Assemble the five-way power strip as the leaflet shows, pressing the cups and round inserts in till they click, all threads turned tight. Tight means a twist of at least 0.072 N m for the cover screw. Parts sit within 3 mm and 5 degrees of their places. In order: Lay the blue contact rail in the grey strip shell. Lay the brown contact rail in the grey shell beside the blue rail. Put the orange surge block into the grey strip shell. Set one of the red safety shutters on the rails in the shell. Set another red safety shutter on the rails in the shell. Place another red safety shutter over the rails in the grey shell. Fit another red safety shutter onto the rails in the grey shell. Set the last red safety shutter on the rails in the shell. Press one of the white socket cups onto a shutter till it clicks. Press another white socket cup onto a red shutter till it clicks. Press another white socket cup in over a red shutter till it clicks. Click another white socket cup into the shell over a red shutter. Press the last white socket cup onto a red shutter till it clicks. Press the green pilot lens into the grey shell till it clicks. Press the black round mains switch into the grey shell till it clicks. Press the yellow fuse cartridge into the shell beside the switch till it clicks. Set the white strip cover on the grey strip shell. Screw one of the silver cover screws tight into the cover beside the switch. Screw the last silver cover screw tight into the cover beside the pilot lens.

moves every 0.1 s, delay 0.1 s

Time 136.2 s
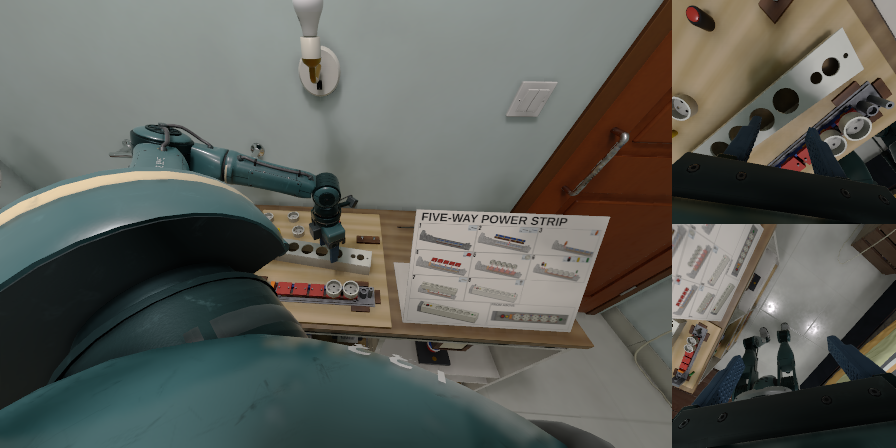C545 R594543248500600499568499427110e609501176 L493628353500600500546500411059e425547340 E547545

L468504551
L468504551501502500500
L466505553501502500500
L468506551500502500500
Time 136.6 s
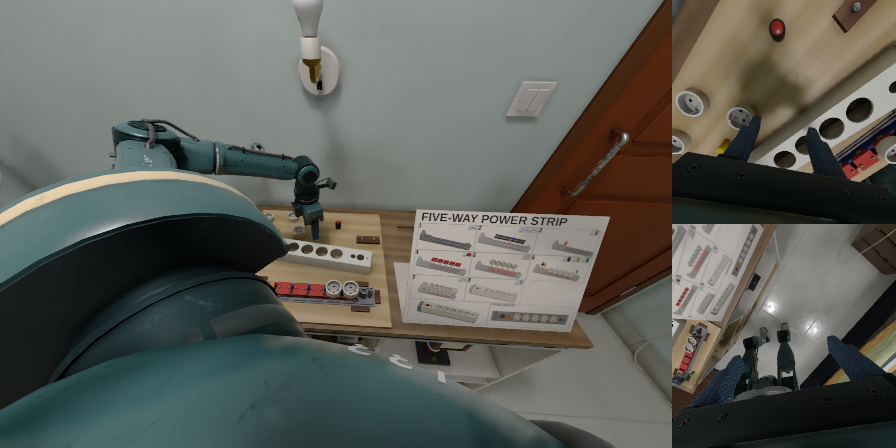C545 R594543248500600499568499427110e609501176 L479629376501600500543500410059e421544338 E547545

L469507551e511504507
L470509548501502501500
L472509545
L478511533
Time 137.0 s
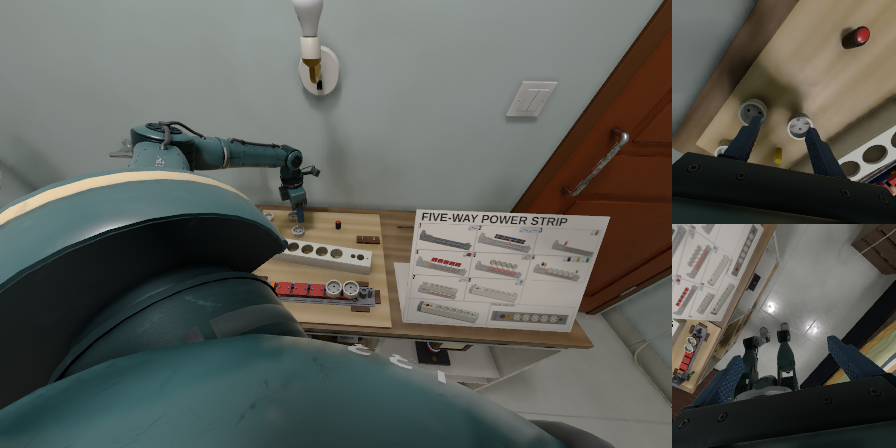C545 R594543248500600499568499427110e609501176 L466633397500600500541500409059e425546340 E547545

L485510522500501500500
L493506511
hold
L500501500
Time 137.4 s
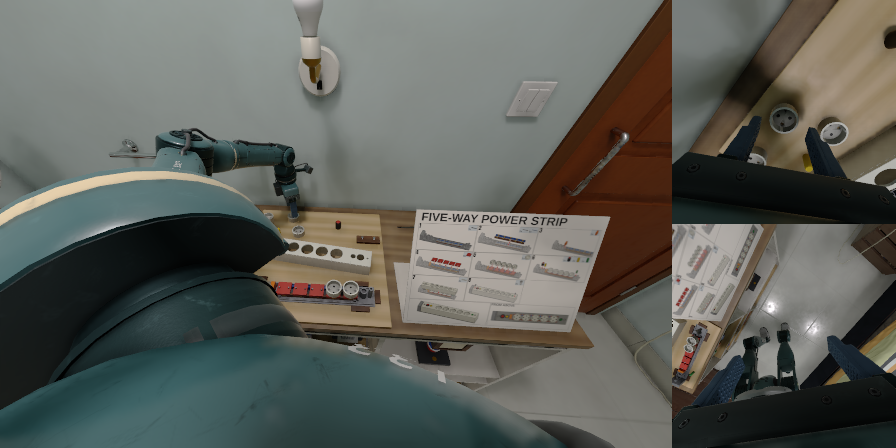C545 R594543248500600499568499427110e609501176 L460636405501600500540500408059e431550343 E547545

hold
L500502500
L500510500
L500518500
L500519500
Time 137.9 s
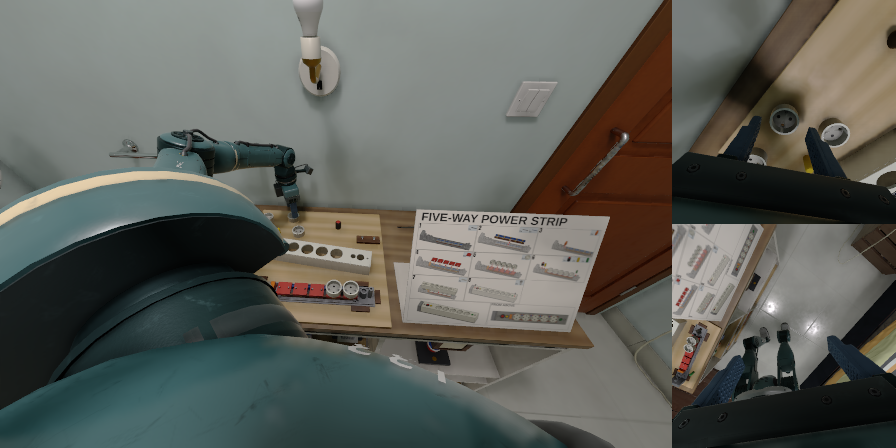C545 R594543248500600499568499427110e609501177 L460637405500600500540500408059e432551343 E547545

L500516500
L501510500
L500505500
L500502500
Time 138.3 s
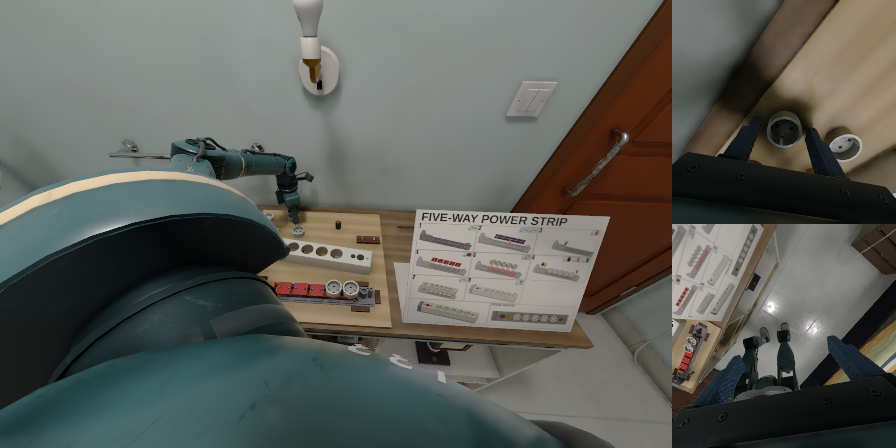C545 R594543248500600499568499427110e609501176 L460644405500600500540500408059e435555343 E547545

hold
L500500500500500500460
L500500500500500500460
L500500500500500500460
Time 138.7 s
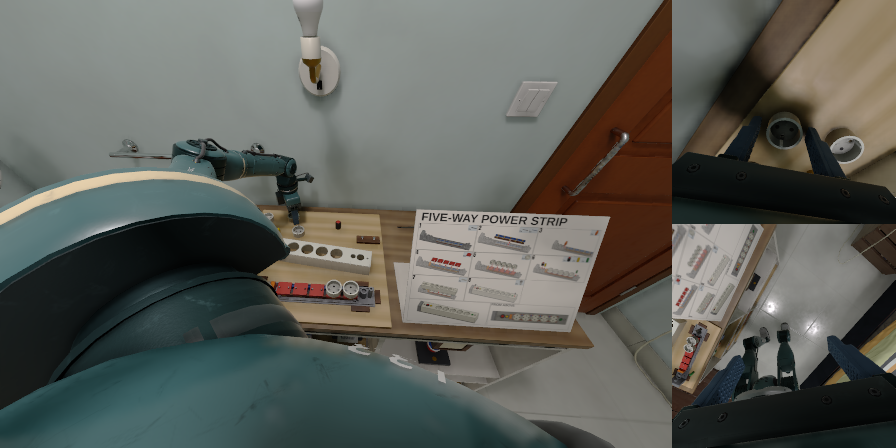C545 R594543248500600499568499427110e609501176 L460645405500600500540500408054e435555343 E547545

L500500500500500500460
L500500500500500500490
L500500500500500500490
L500500500500500500490
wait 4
L501489497500501500500
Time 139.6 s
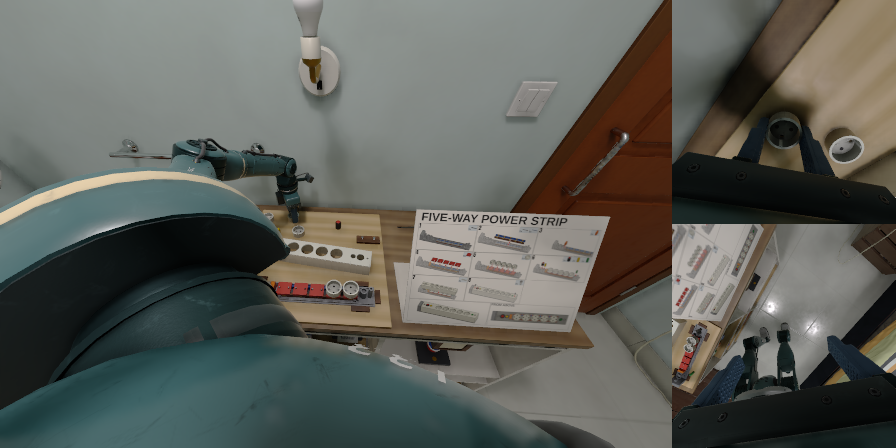C545 R594543248500600499568499427110e609501176 L460645405500600500540500408041e435555343 E547545

L502479492
L503473480500503500500
L506474467500506500500
L509478456500508500500
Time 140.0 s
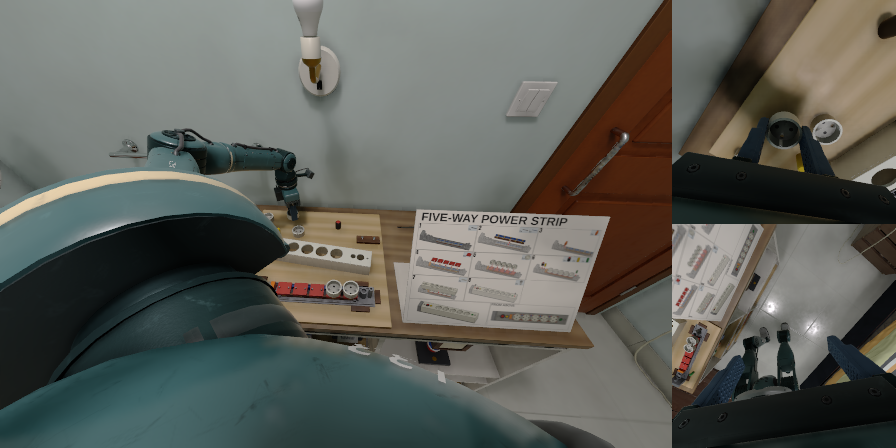C545 R594543248500600499568499427110e609501176 L462636399500600501537500407041e429550341 E547545

L510483451499509500500
L511487448499509500500
L511491447499509500500
L511494447499509500500
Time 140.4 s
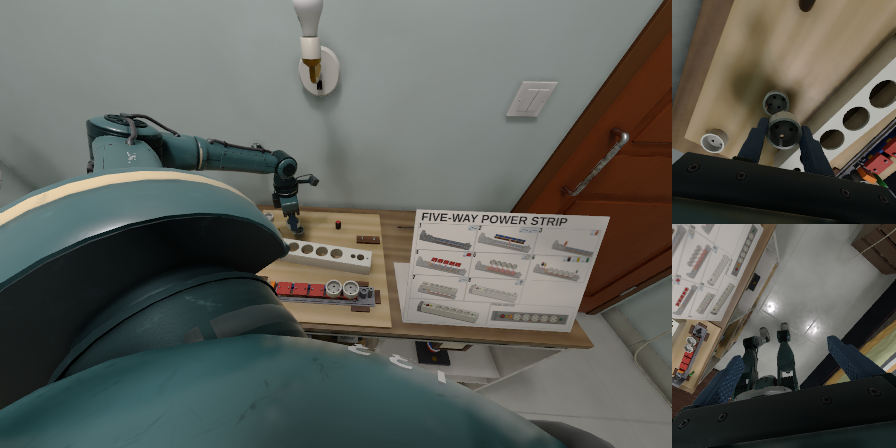C545 R594543248500600499568499427110e609501176 L466629378500600501525501403041e416541334 E547545

L511496447499510499500
L510498447499510500500
L511500446500510500500
L511503447500509500500
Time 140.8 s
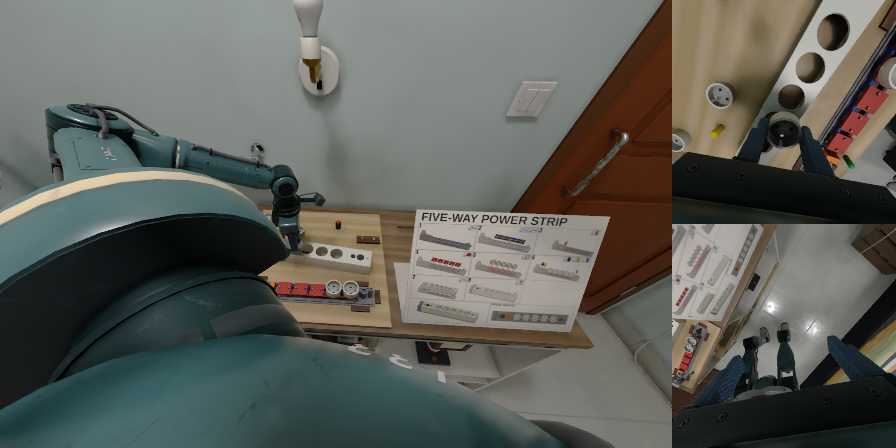C545 R594543248500600499568499427110e609501176 L470628356500600501510501401041e411536329 E547545

L510506449499509500500
L510511452499508500500
L509514458499507500500
L506516471500505500500
